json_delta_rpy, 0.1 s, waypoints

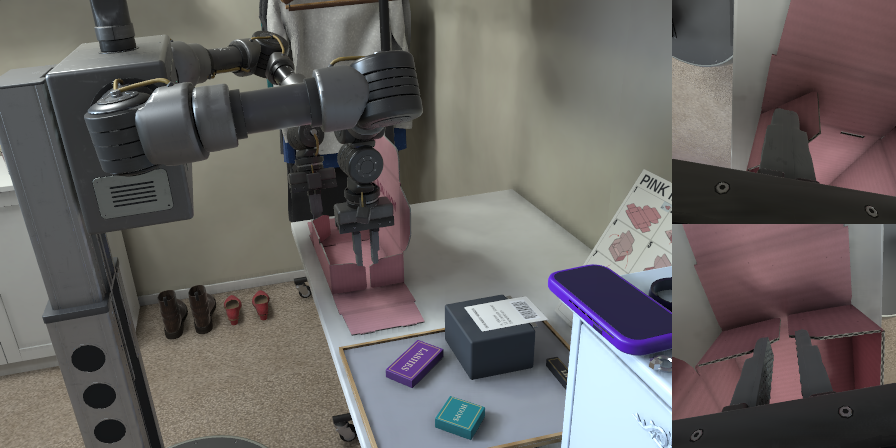R 450 -81 896, 0 -1 -100, -100 1 0, 21. L 400 198 874, -1 -34 -94, 100 -1 0, 0. Base. Camera 187 -1186 1491, 17 90 -41, 97 -22 -8

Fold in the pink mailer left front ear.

{"right": {"position": {"x": -0.7, "y": -1.6, "z": -8.8}, "rotation": {"roll": 0.2, "pitch": -0.3, "yaw": 0.4}, "grip": 0.22}, "left": {"position": {"x": 22.7, "y": -22.9, "z": -2.1}, "rotation": {"roll": -2.5, "pitch": -0.2, "yaw": 0.0}}}
